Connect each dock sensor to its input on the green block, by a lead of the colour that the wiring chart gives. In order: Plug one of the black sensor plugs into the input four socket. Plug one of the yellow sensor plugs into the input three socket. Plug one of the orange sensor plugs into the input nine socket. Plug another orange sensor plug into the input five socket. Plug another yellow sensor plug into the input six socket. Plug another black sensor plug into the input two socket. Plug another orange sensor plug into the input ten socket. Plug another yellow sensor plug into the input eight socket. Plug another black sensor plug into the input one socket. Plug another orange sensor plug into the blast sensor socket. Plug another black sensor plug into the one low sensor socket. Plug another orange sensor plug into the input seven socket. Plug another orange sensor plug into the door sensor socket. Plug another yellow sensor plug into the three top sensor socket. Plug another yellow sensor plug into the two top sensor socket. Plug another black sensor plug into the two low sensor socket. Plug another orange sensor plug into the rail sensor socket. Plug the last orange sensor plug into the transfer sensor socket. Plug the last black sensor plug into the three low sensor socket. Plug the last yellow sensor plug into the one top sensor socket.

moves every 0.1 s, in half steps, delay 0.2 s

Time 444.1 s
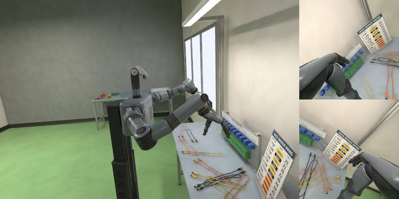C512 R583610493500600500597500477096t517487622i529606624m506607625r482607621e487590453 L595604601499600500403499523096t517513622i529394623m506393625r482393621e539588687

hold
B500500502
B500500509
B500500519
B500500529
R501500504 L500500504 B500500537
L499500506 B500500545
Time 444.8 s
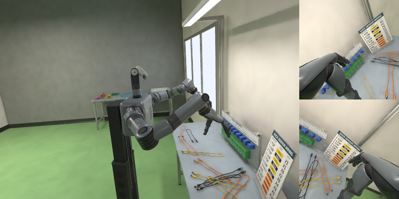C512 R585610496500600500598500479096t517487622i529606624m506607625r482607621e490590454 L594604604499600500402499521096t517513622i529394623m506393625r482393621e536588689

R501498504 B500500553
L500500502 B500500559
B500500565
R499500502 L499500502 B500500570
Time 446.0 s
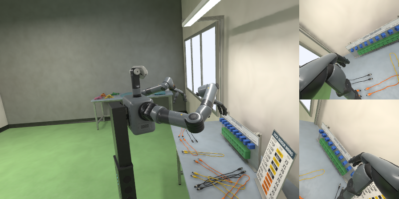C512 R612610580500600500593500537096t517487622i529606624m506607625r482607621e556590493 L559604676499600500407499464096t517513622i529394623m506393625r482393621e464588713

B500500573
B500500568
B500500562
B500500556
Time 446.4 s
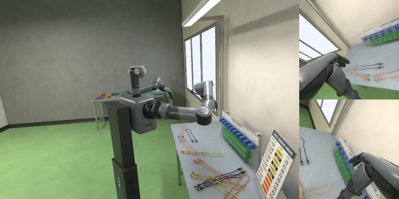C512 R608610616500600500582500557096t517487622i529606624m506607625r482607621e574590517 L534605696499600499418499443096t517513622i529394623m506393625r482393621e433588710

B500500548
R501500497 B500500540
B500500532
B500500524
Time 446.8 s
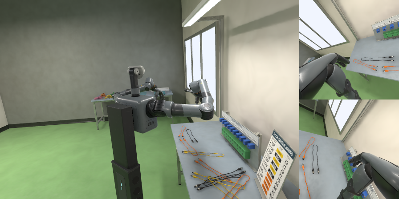C512 R599610641501600500571500571096t517487622i529606623m506607625r482607621e584590538 L513604707499600499429499430096t517513622i529394623m506393625r482393621e411588704

R501500497 L503498497 B500500515
R502500495
L504500499 B507500500
B518500499
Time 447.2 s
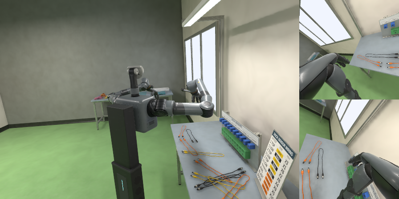C512 R594610651501600500565500576096t517487622i529606623m506607625r482607621e586590548 L503604711499600499435499424096t517513622i529394623m506393625r482393621e402588700

B531500499
B541500500
B550500500
B556500500
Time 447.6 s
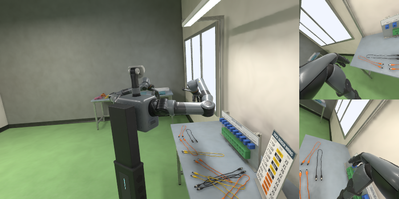C512 R598609655501600501565499576096t517487622i529606624m506607625r482607621e591590553 L507604715500600500435500424096t517513622i529394623m506393625r482393621e407588705

B559500500
B558500500
B554500500
B547500499
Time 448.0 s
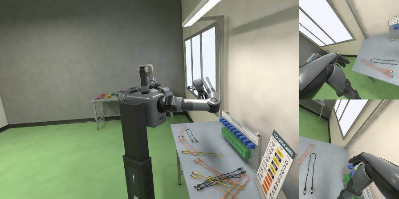C512 R615611674501600500565500576096t517487622i529606624m506607625r482607621e607590570 L524605734499600499435499424096t517513622i529394623m506393625r482393621e422588723

B538500499
B528500500
B515500500
B504500498
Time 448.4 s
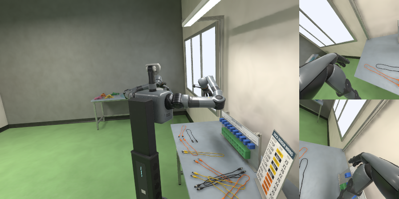C512 R629611690500600500565500576096t517487622i529606623m506607625r482607621e620590586 L538605751499600499435499424096t517513622i529394623m506393625r482393621e436588739

R493494492 B500500491
B499500480
R501500497 B500500467
L507502501 B500500457
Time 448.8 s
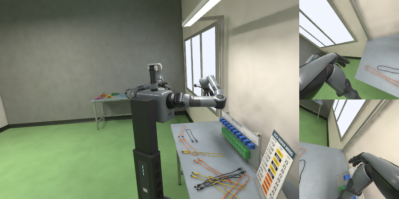C512 R632610692501600500566500575096t517487622i529606623m506607625r482607621e622590588 L541604753499600499434499425096t517513622i529394623m506393625r482393621e440588743

L509502500 B500500449
R504500496 B500500442
R499498494 B500500435
B500500429
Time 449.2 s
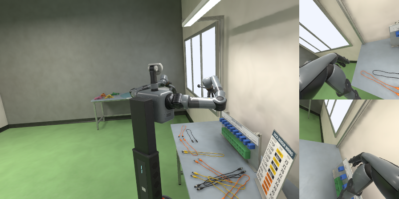C512 R639611675500600500574500567096t517487622i529606623m506607625r482607621e617590573 L557605746499600499426499433096t517513622i529394623m506393625r482393621e454588748

L499498498 B500500424
B500500421
B500500420
L500500497 B500500420
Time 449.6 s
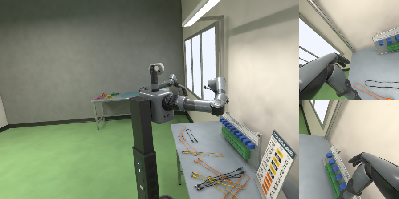C512 R646610643501600500587500550096t517487622i529606623m506607625r482607621e604590549 L580604731499600500413499450096t517513622i529394623m506393625r482393621e482588754

B500500421
B500500423
B500500428
B500500434
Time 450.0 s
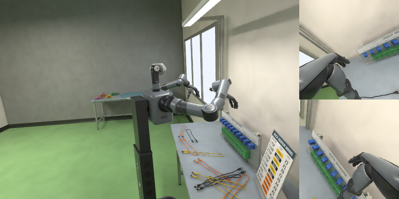C512 R647611607500600500596500528096t517487622i529606623m506607625r482607621e583590525 L604604707499600500404499472096t517513622i529394623m506393625r482393621e513588754

B500500441
B500500449
L498500504 B500500458
B500500467
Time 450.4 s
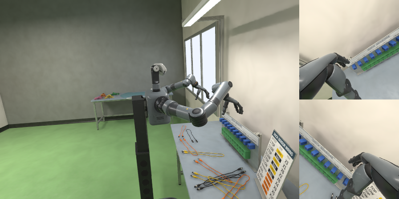C512 R641611576500600500600500508096t517487622i529606623m506607625r482607621e561590509 L619604683499600500400499492096t517513622i529394623m506393625r482393621e540588748

R499498504 B500500478
R501498504 B500500488
R503500505 L501500504
hold
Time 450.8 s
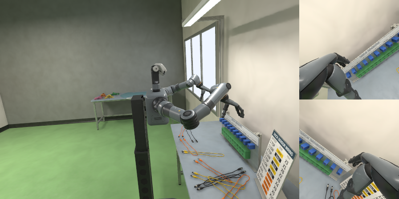C512 R635610561500600500600500497096t517487622i529606623m506607625r482607621e549590503 L624604670499600500400499503096t517513622i529394623m506393625r482393621e552588742

hold
hold
hold
E498500
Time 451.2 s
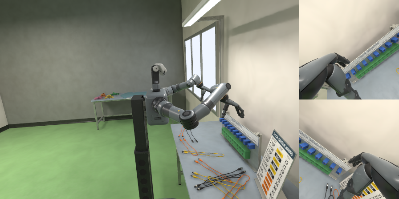C512 R635610561500600500600500496096t517487622i529606623m506607625r482607621e549590503 L625604670499600500400499504096t517513622i529394623m506393625r482393621e553588742

E482504
E456509
E433514
E428515
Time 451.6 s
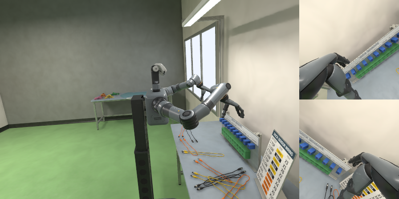C512 R635610561500600500600500497096t517487622i529606623m506607625r482607621e549590503 L625604670499600500400499504096t517513622i529394623m506393625r482393621e553588742

E445512
hold
hold
hold
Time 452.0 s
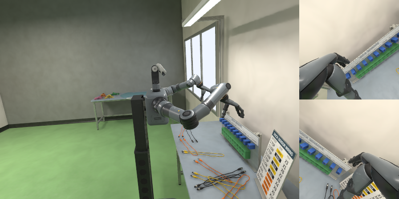C512 R635610561500600500600500497096t517487622i529606623m506607625r482607621e549590503 L625604670499600500400499503096t517513622i529394623m506393625r482393621e553588742

hold
hold
hold
R488476500t500501500i500499500m500499500r500499500
R476460501t500506502i499494501m500493500r501493500
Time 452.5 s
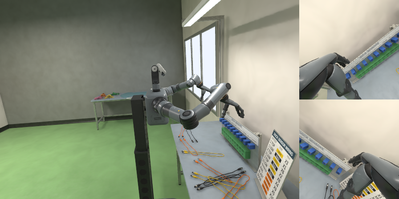C512 R635610561500600500600500497096t517487622i529606623m506607625r482607621e549590503 L625604670499600500400499504096t517513622i529394623m506393625r482393621e553588742

R456496502t500511502i499489501m500488500r501488500
R438548500t500515501i499486501m500488500r501489500
R432576501t500512500i499488500m500488500r501488500
R434580500t500509499i499489500m500488500r501488500
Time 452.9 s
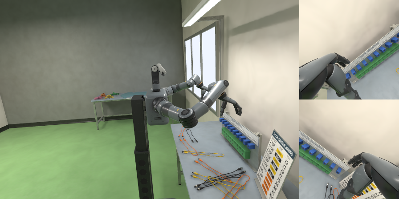C512 R630607561501600500600499496090t517493624i528599625m506600625r483599621e546588501 L625605670499600500400499504096t517513622i529394623m506393625r482393621e553588742

R438580500t500510500i499489500m500488500r501488500
R440580502t500513500i499488500m500488500r501488500e439484486
R440580502t500512500i499488500m500488500r501488500e444484490
R440580500t500510500i499488500m500488500r501488500e452474496
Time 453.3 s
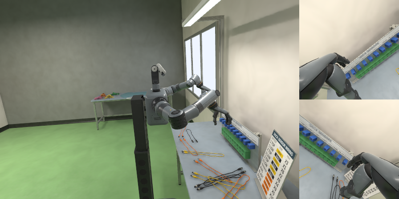C512 R615624561501600500600499497059t517508624i527583625m506584625r484584621e530586496 L624604670499600500400499504096t517513622i529394623m506393625r482393621e553588742

R442578500t500509500i499494500m500495500r500495500
R444574500t500504500i500496500m500495500r500495500
R454562500t500503500
R466546501t500502499i500497499m500499499
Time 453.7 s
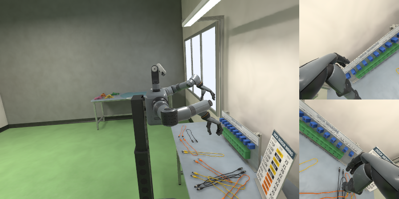C512 R602641562500600500600500497031t517522624i525569625m506570625r485570621e519580495 L625604670499600500400499504096t517513622i529394623m506393625r482393621e553588742

R480526501t500511498i499493498m500497499
Rt500502500i500499500m500499500
R500500500t500506499i500497500m500498500
Rt500496501i500504501m500500501
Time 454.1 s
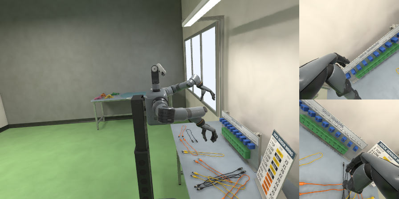C512 R594652562500600500600500497022t517527623i525565624m506568624r486567621e516577495 L625604670499600500400499504096t517513622i529394623m506393625r482393621e553588742

hold
R500500502
R496504510506502502500
R491510520514502503500
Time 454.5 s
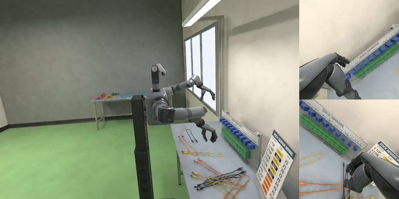C512 R594652562500600500600500497022t517528623i525566625m506567625r486567621e516578495 L625604670499600500400499504096t517513622i529394623m506393625r482393621e553588742

R485516531520502505500
R482520541528504507500
R478520551536506511500e488542496
R476516561542506512500
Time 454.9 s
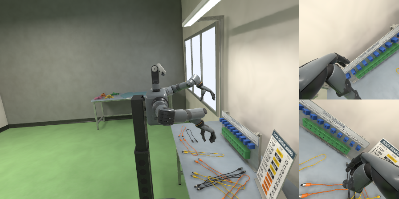C512 R592654566498600509600503496024t517526624i525567625m506567625r486567621e516580495 L625604670499600500400499504096t517513622i529394623m506393625r482393621e553588742

R473510573552510512500
R475500581561514514500
R481482583569518513500
R489464578575524513500
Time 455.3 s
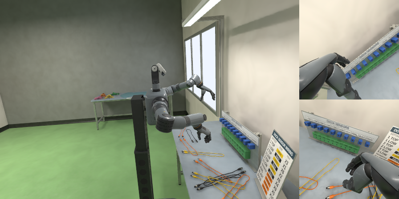C512 R587657581491591541599513493024t517526624i525567625m506567625r486567621e513590494 L625604670499600500400499504096t517513622i529394623m506393625r482393621e552587742

R501444568580530511500
R516426553584536511500
R529414531586540511500
R542406502588546509500e453554524
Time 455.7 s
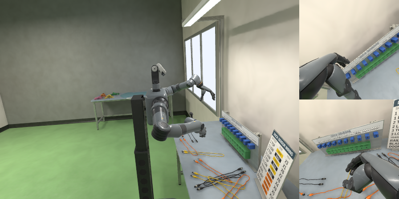C512 R584648599495555583595528487024t517526624i525567625m506567625r486567621e506602496 L625604670499600500400499504096t517513622i529394623m506393625r482393621e552587742

R555404468592552509500e451548528
R561410432594560510500e449546532
R566428391595568512500e445546538
R559448356597574512500e444546542
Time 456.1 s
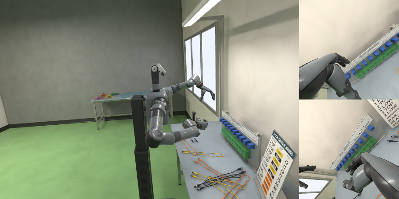C512 R594626601524493597587546482024t517526624i525567625m506567625r486567621e496614502 L625604670499600500400499504096t517513622i529394623m506393625r482393621e553588742

R547478318597582514500e444538544
R528516285599588518500e448532544
R505548270599590518500e453524540
R484570278593586519500e467518531
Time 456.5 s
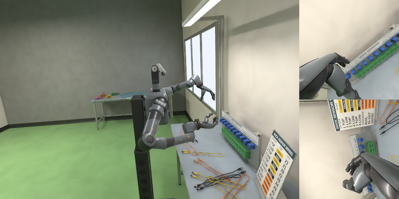C512 R608613569569444545569569480024t517526624i525567625m506567625r486567621e484623510 L625604670499600500400499504096t517513622i529394623m506393625r482393621e553588742

R469576301587578515500e481510519
R464576329580570511500e494504506
R463566355576562507500e504498496
R465558377572556503500e510494490
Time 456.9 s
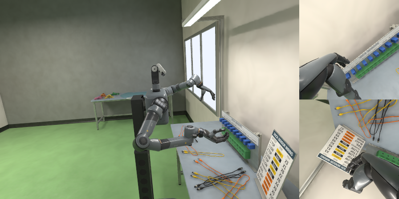C512 R606627519578453458551586497024t517526624i525567625m506567625r486567621e476626516 L624604670499600500400499504096t517513622i529394623m506393625r482393621e553588742

R468550399568552501500e515492483
R469542417566550500500e517490481
R470538435566548498500e517488481
R470534451564544498500e515486483
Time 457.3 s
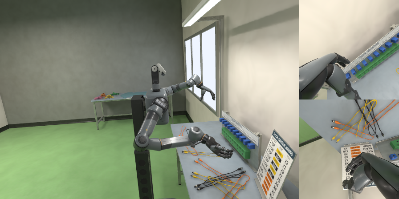C512 R597642489551491414552583522024t517526624i525567625m506567625r486567621e477624515 L625604670499600500400499504096t517513622i529394623m506393625r482393621e553588742

R471528465560542498500e515486483
R471524481560542500500e515486483
R476520495558540500500e515488485
R478514507556536502500e513488485
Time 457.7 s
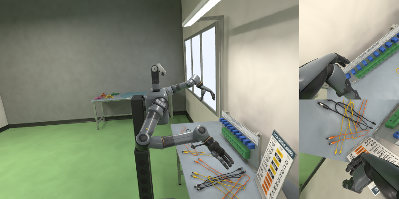C512 R589651478520534408564567538024t517526624i525567625m506567625r486567621e480622511 L625604670499600500400499504096t517513622i529394623m506393625r482393621e553588742

R481508517554534502500e512488488
R483504525552532502500e510486488
R483500529550528504500e510484488
R483498533548526506500e508486490
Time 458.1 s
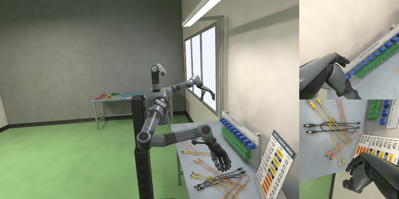C512 R583656479495569428575550543024t517526624i525567625m506567625r486567621e482619508 L625604670499600500400499504096t517513622i529394623m506393625r482393621e553588742

R485496535546526506500e508484490
R487496536544526508500e508486490
R487494535540524510500e506488492
R489492532538522511500e506486492
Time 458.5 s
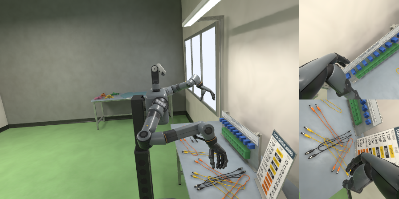C512 R579656487480589460583537542024t517526624i525567625m506567625r486567621e484616506 L625604670499600500400499504096t517513622i529394623m506393625r482393621e553588742

R489492530534522509500e504488494
R491490528530520509500e502490494
R491490524526516509500e504488494
R493490520522514509500e502492496
